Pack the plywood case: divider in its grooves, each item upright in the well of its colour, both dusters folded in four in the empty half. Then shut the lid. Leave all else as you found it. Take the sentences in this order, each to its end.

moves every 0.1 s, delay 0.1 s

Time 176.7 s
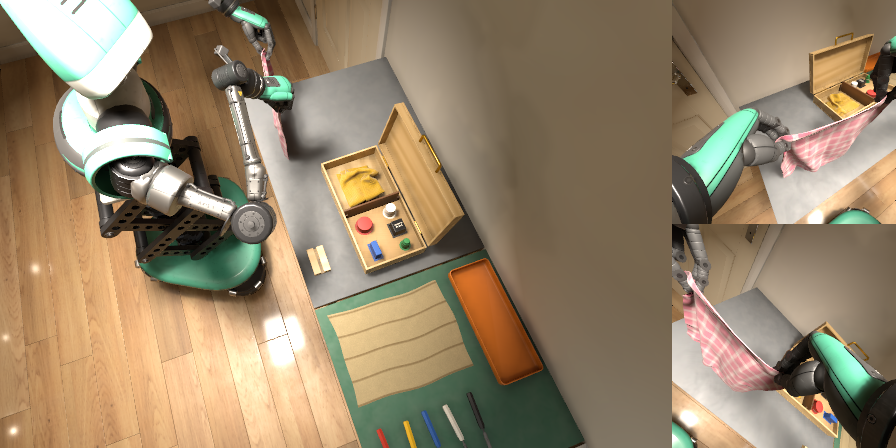C567 R465739433500600500587500550000t515540624i524547625m506546624r490543556l478542551e455730346 L448745484509586450402500483000t518446622i525437625m507444623r490457556l478458551e348719548

R516515506 L518516507
R524520509 L525520509
R530521511 L528521511
R534519512 L531519511
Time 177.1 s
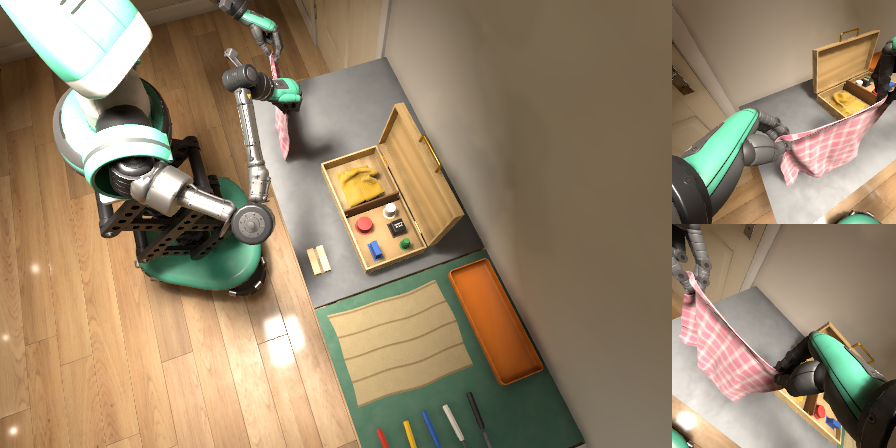C567 R471745435500600500587500550000t515540624i524547625m506546624r490543556l478542551e454732346 L455750486509586450401500483000t518446622i525437625m507444623r490457556l478458551e353722548

R535517513 L532517512e525508496
R535518514 L533517512e524507496
R535520514 L533519512
R533523513 L530523511
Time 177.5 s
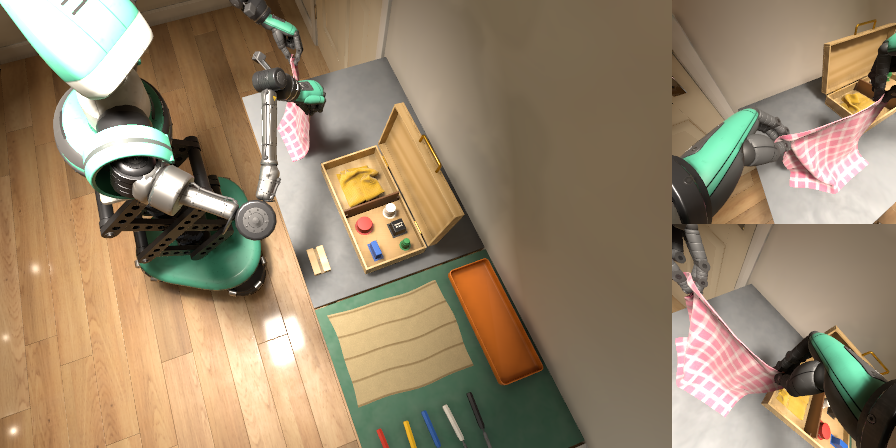C567 R486753441500600499587501550000t515540624i524547625m506546624r490543556l478542551e455735350 L469758491508586450401500483000t518446622i525437625m507444623r490457556l478458551e363726546

R531526512 L528525510
R529527511e500505510 L527527509
R528528511 L526528509
R528528511 L524527509
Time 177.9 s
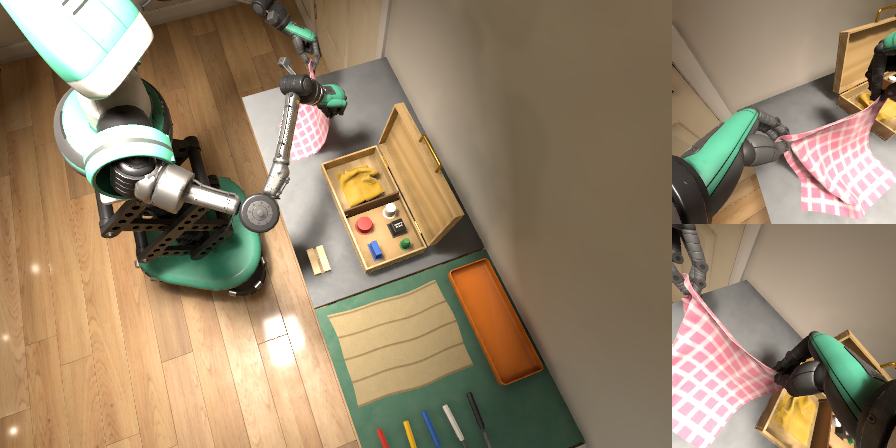C567 R500765445500600499587501550000t515540624i524547625m506546624r490543556l478542551e455738356 L482769496508586450401500483000t518446622i525437625m507444623r490457556l478458551e373731543

R526530510501500500500 L522527508
R521529509 L519527507
R512527506 L512525504
R493517498 L497514499
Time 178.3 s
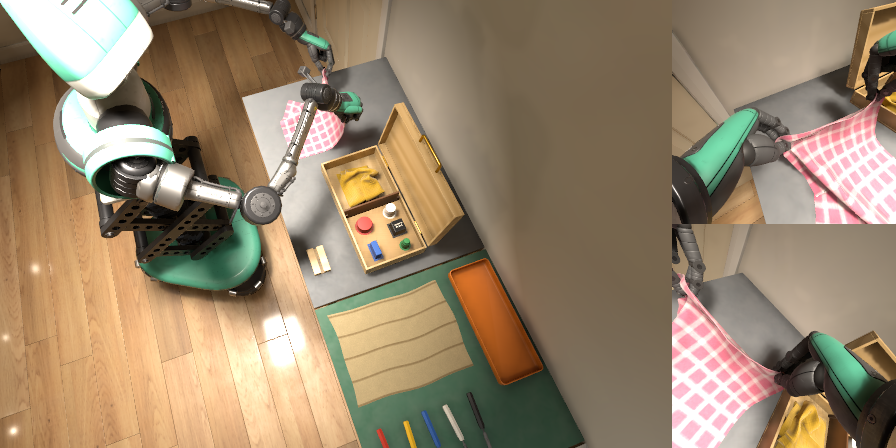C567 R512778450500600499587501550000t515539624i524548625m506545624r490543556l478542551e455741362 L492782499508586450401500483000t518446622i525437625m507444623r490457556l478458551e381736538

R474506490 L485502495
R467498487 L482497494
R471497489e496500481 L487497495
R483499494
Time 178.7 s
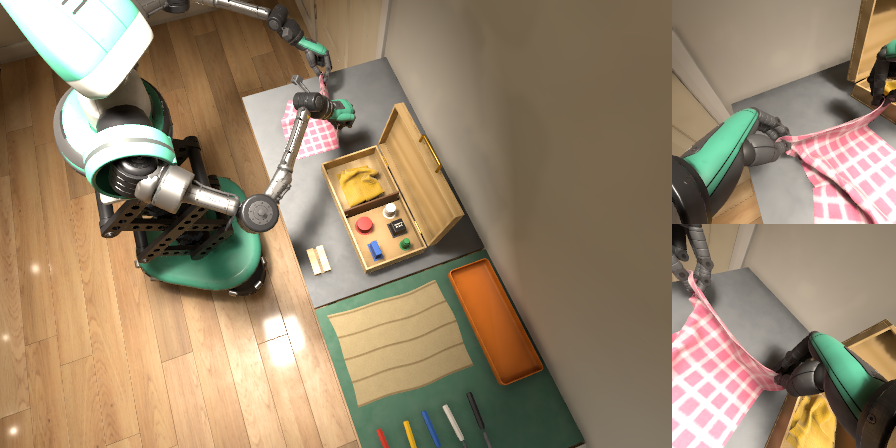C567 R504782447501600500587499550000t515539624i524547625m506545624r490543556l478542551e453745356 L488785498509586450402500483000t518446622i525437625m507444623r490457556l478458551e378738539

L499500500
hold
hold
hold
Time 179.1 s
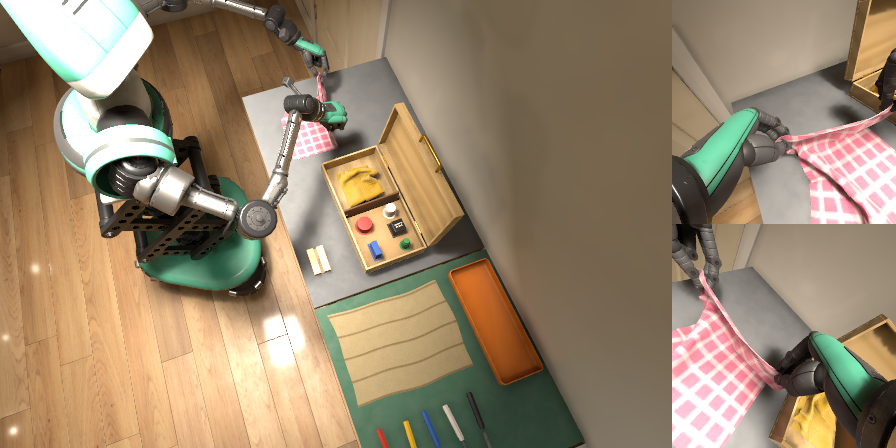C567 R500782445500600500587500550000t516539624i524548625m506545624r490543556l478542551e452744353 L487785498509586450402500483000t518446622i525437625m507444623r490457556l478458551e376737540

hold
hold
hold
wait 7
R511503504 L506502502e506498498
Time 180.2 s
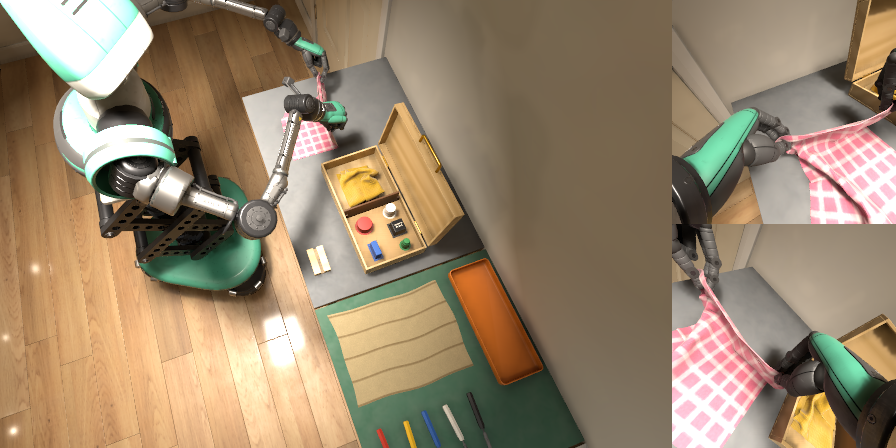C567 R500782445500600500587500550000t516539624i524548625m506545624r490543556l478542551e452744353 L486785498509586450402500483000t518446622i525437625m507444623r490457556l478458551e376737540

R524506509 L513505505
R531509513 L518506508
R534510515 L520508509
R533509515 L523509510
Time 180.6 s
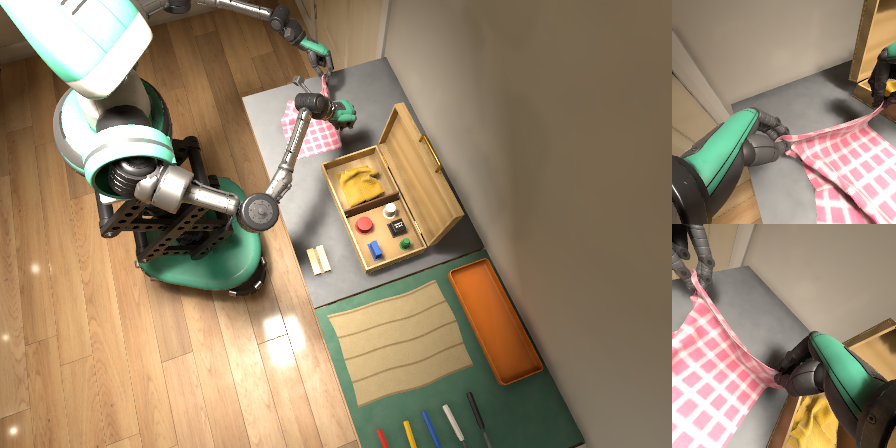C567 R508784448500600500587500550000t516540624i524547625m506545624r490543556l478542551e454744359 L491787499509586450401500483000t518446622i525437625m507444623r490457556l478458551e380738538

R531509514 L527509511
R529508512 L528508512
R527507511 L526507511
R525507511 L523506510
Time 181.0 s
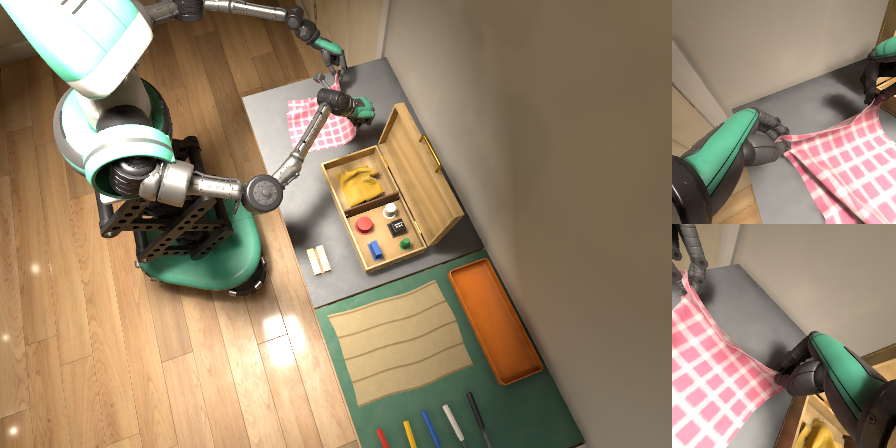C567 R522789454500600500587501550000t515539624i524548625m506545624r490543556l478542551e455743371 L503791504508586450401500483000t518446622i525437625m507444623r490457556l478458551e391740530

R522505510 L520503508
R510497505 L510497504
R497488499 L499489499
R484482493 L489484496
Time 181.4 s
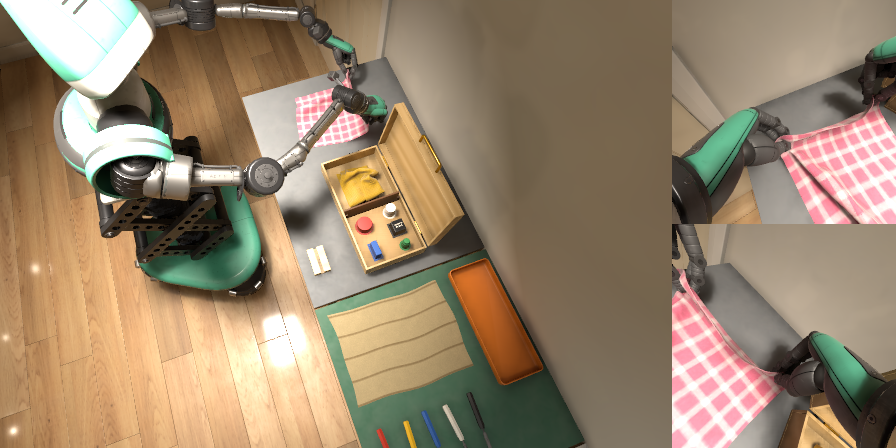C567 R531790458500600500587500550000t516539624i524547625m506545624r490543556l478542551e455741381 L511792507508586450401500483000t518446622i525437625m507444623r490457556l478458551e399741523

R476481488e502500471 L482482492e481491521
R471485486e501501469 L478486490501500500500
R469491486e498503471 L477490490
R471495487 L480494491
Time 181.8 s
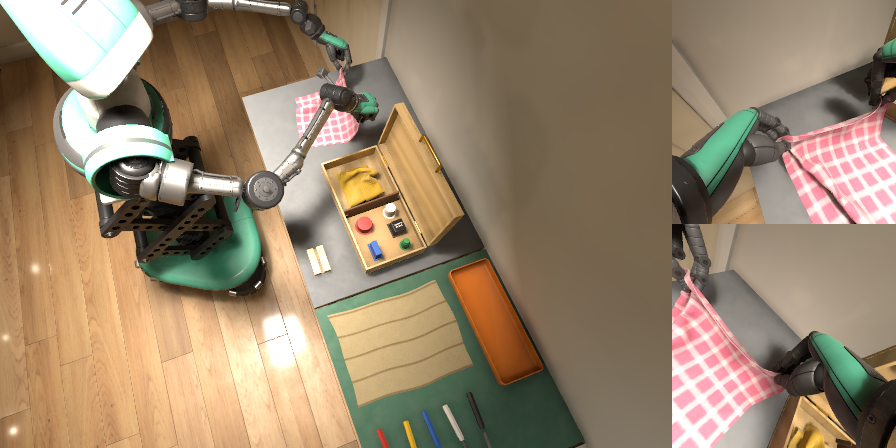C567 R522783454501600500587499550000t516539624i524547625m506545624r490543556l478542551e456741370 L504785505509587451402501483000t518446622i525437625m507444623r490457556l478458551e392737531

R475497489 L484496493
R485499494 L491499496
L497499498
hold
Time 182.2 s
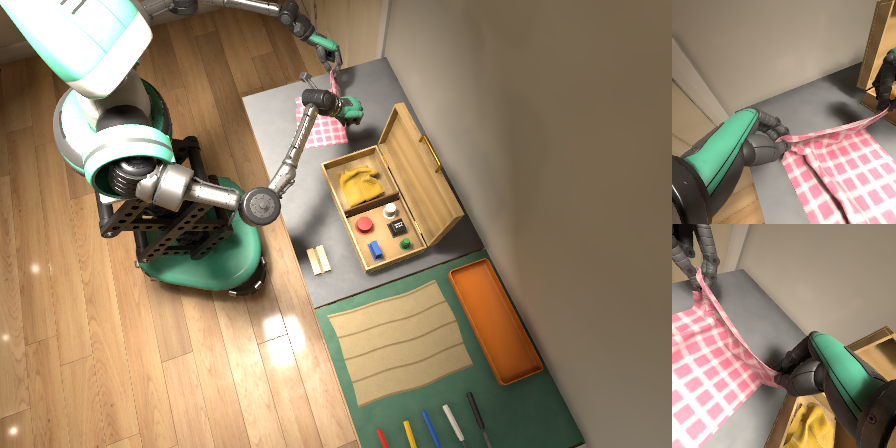C567 R511782449501600500587499550000t516539624i524548625m506545624r490543556l478542551e454743361 L497784502509587451402500483000t518446622i525437625m507444623r490457556l478458551e385736535

hold
hold
hold
hold
hold
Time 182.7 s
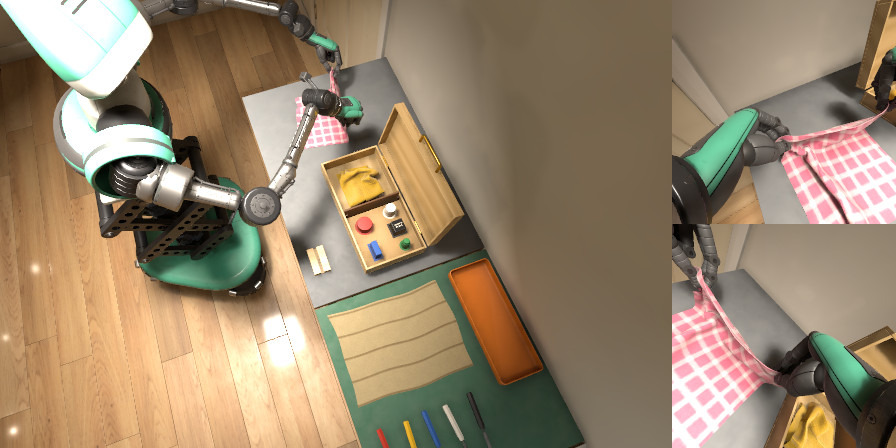C567 R511782450500600500587500550000t516539624i524548625m506545624r490543556l478542551e455743361 L497784501509587451401500483000t518446622i525437625m507444623r490457556l478458551e386736535

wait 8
R488503495500502500500 L492502496500502500500
R476507490500504500500 L483504492500503500500
R470509487500504500500 L479505490500504500500
R468509487500504500500 L478506490500505500500
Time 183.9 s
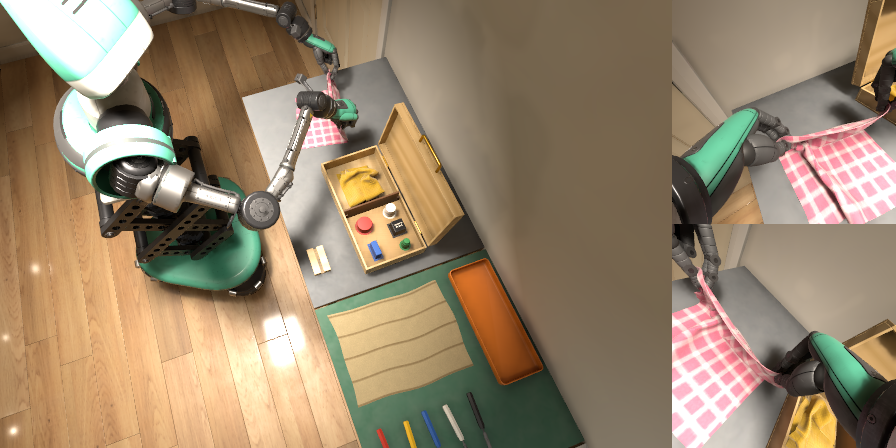C567 R506783448500600500588500547000t516540624i524547625m506545624r490543556l478542551e453744358 L494785500508587451401500485000t518446622i525437625m507444623r490457556l478458551e383737537

R468510487500505500500 L478506490499505500500
R468511487500505500500 L478506489499504500500
R468511488500505500500e493504485 L478506489500504500500
R469511488499505501500 L478507490500505500500
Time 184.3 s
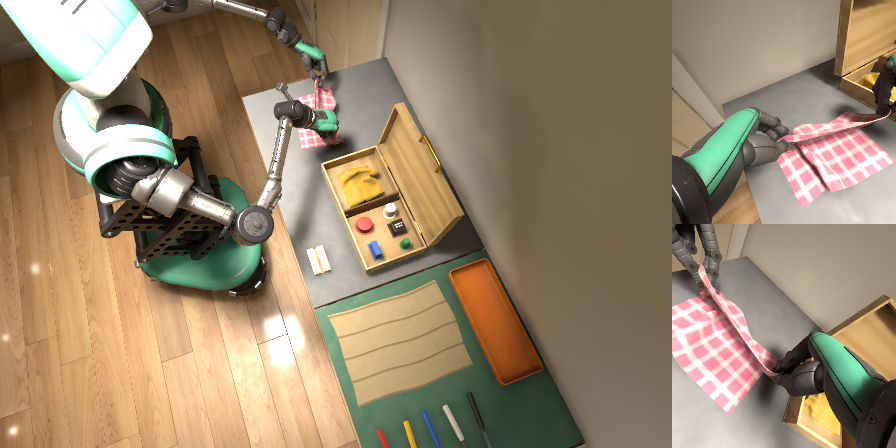C567 R492787442501600500591499541000t516540624i524547625m506545624r490543556l478542551e449748350 L484787495505586450400501492000t518446622i525437625m507444623r490457556l478458551e376738539

R474512489499504501500 L480510490500505500500
R480515492500503500500 L484513491500504500500m498513493
R490517496 L491516495
R498517499 L498516499
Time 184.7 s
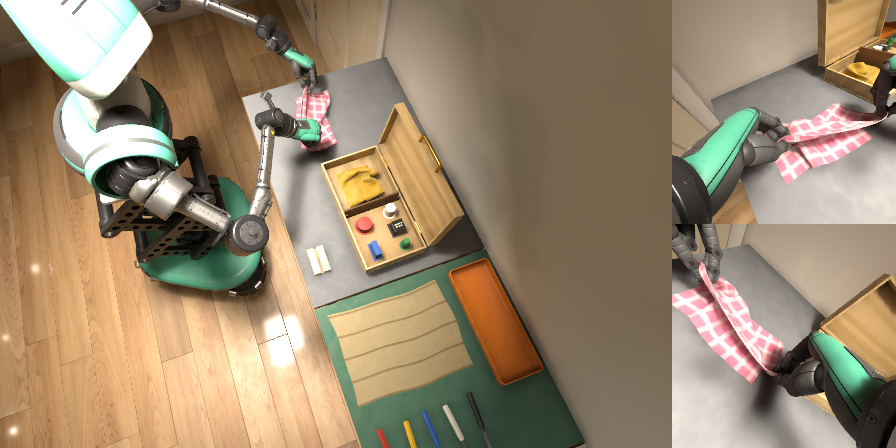C567 R480793438501600500593499536000t516540624i524547625m506545624r490543556l478542551e446751345 L475792491502587450400501498000t517446622i524437625m506445623r490457556l478458551e371739541

R502517500 L502516500m502511494
R503515500i494485492m498486491 L503515500t503474485m502510495e505503497
R502509500t502524489i496493496m499495495r500499502l500499501 L501509500t501486493i498513496m501504498r500501502l500501501
Rt500501497i500508500m500512500r500499504l501499503 L501502501t498511501i498502499m500492501r500502507l501502505
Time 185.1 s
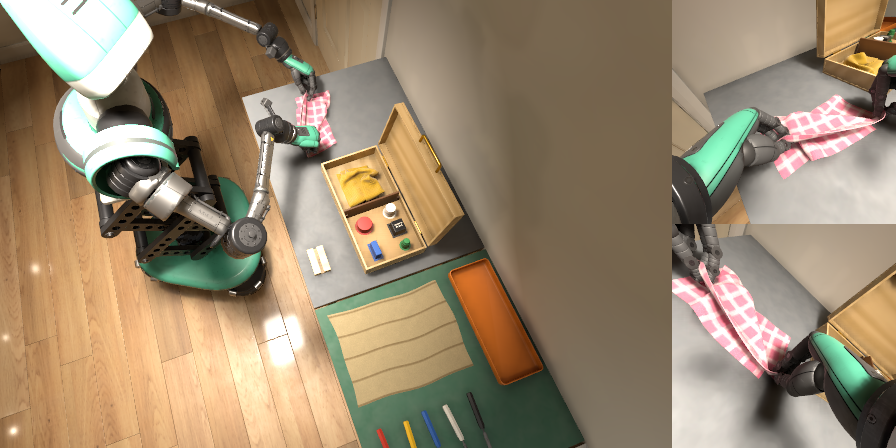C567 R480800437501600500594499535000t516540624i524548625m506545624r490543556l478542551e444753344 L475799490501587450400500499000t518445622i525436625m506446623r490457556l478458551e372741540

Rt500484500i501517501m501524502r500498508l501497506 L500500500t498526502i499494499m501484502r500502506l500501505
Rt500480501i500520500m501522502r500499505l501498507 Lt498528503i499493500m502482503l501501507
Rm501515501 Lt497528501i500492500m501485502r500500502
Rt499494501i499507500m500505500r500500502 Lt499513500i500497500m500496500r500500502l501501503
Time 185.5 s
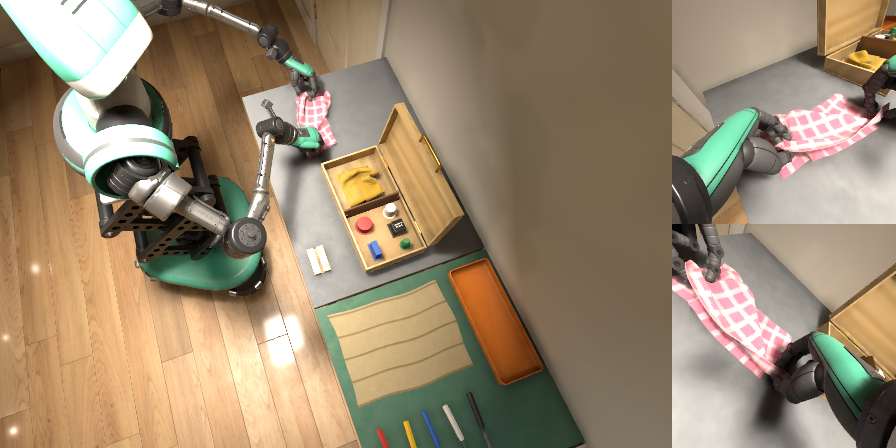C567 R481801437501600500594499535021t515529624i524564626m506566625r490541563l479539557e444753344 L476800491501587450400501499019t516466624i524432625m506433625r490459562l478460557e372741540

Ri500501500m500501500 Lt499504500r500500502
Rm500499500r500500502 Li500501500m500502500r500500502
Lr500500502
Rr500499501 Lt500499500
hold
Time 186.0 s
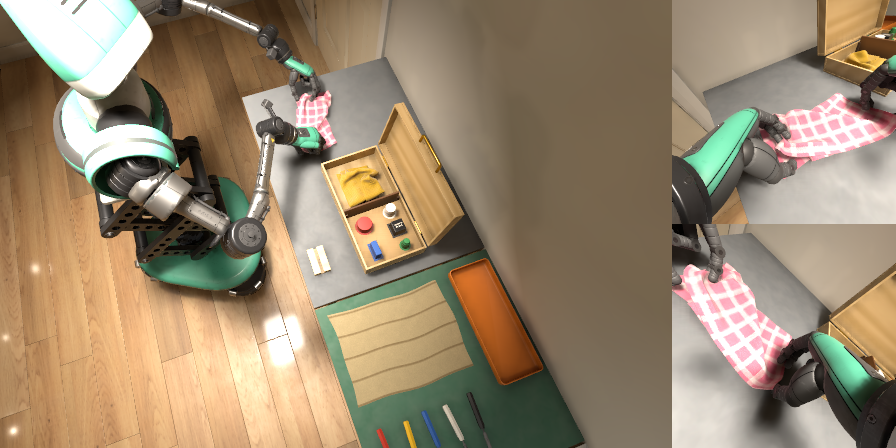C567 R481801437501600500594499535032t515523625i524570625m506570625r490540566l479539559e444753344 L476800490501587450400501499033t515477624i524429625m506429625r490460566l479461560e372741540

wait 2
R499499500t500499500i500501500m500501500 L499499500t500501500i500499500m500499500
R494498499 L494498499
R489495498t500498500i500502500m500502500 L489495498t500503500i500497500m500497500
R488486497t500495500i500505500m500505500 L488485498t500505500i500495500m500495500
R490476498i500505500m500505500 L490476498
